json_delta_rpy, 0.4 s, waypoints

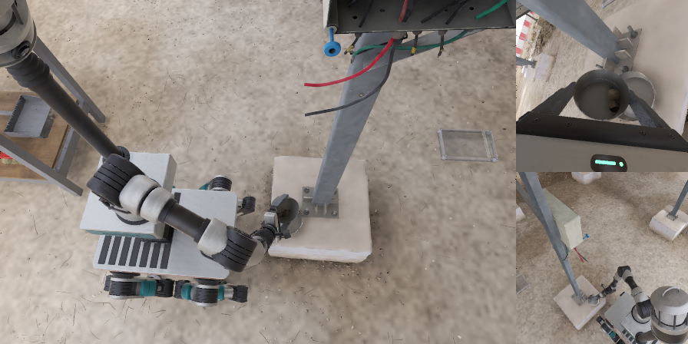R 480 134 125, 35 71 -61, 12 -68 -73, 119. Camera 465 -306 1498, -8 41 -91, 100 8 -5

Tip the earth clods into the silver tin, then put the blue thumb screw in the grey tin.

{"arm": {"position": {"x": 2.8, "y": 2.8, "z": -1.7}, "rotation": {"roll": 11.3, "pitch": 14.3, "yaw": -10.2}, "grip": 0.85}}
